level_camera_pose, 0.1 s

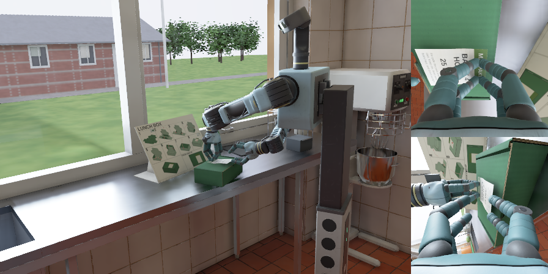R 119 507 1699, -82 34 47, 30 94 -17, 29, tips 18 -23 131, 19 23 131, -19 22 131, -19 -23 131. L 18 535 1759, 0 100 0, -87 0 49, 0, tips 18 4 131, 19 -6 131, -19 -7 131, -19 4 130. Base. Camera 1553, -1 24 97, 100 4 0
R530627675418534547530594483029t500500500i500500500m500500500r500500500 L504634690500600500413500549000t500500500i500500500m500500500r500500500 B500500500

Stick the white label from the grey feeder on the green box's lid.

R529627675418534547530594483030i500501500 L504635690500600500413500549000t500489494i500518491m500516493r500485492
